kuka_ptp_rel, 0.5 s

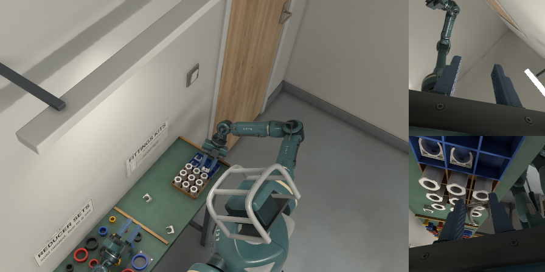R joints 88 80 -109 97 -57 62 -112, 402 -348 84, 2 55 -84, -90 -35 -25, 33. L joints 15 11 2 87 -60 89 -139, 445 110 200, -1 -94 34, 47 29 83, 45. Torso joints 477. Base. Camera -111 683 1764, 29 -55 -78, -83 -55 8

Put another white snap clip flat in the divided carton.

R: PTP_REL {A1 -0.71, A2 1.23, A3 -0.35, A4 -2.21, A5 4.11, A6 1.95, A7 40.52}
R: GRIP(29.1)
L: PTP_REL {A1 -0.02, A2 -0.01, A3 -0.01, A4 0.08, A5 -0.03, A6 -0.03, A7 0.03}
